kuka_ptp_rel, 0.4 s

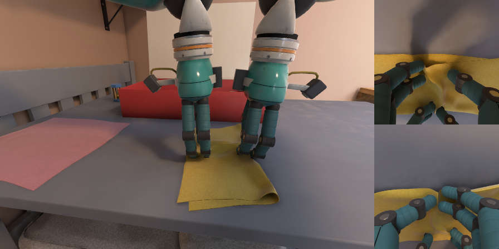R joints 117 51 -98 107 -84 63 78, 467 -59 815, 0 9 -100, -100 1 0, 4, tips 0 -9 140, 12 15 143, -12 9 143. L joints 110 47 -86 105 -90 72 82, 463 26 820, 1 -10 -99, 100 0 1, 31, tips 0 24 146, 12 -25 146, -12 -23 147. Torso joints 402. Base. Head 8 22. Camera 190 13 967, 92 13 -37, 14 -99 0

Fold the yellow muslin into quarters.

R: PTP_REL {A1 0.98, A2 0.47, A3 0.49, A4 0.32, A5 0.96, A6 1.32, A7 -0.65}
R: GRIP(11.3)
R: SET_thumb({thumb_x 0.0, thumb_y -9.7, thumb_z 6.1})
R: SET_index({index_x 0.0, index_y 5.2, index_z 3.2})
R: SET_middle({middle_x 0.0, middle_y 7.1, middle_z 4.0})
L: PTP_REL {A1 1.02, A2 0.27, A3 0.35, A4 -0.02, A5 1.31, A6 1.59, A7 -0.63}
L: GRIP(32.6)
L: SET_index({index_x 0.0, index_y 2.2, index_z 0.8})
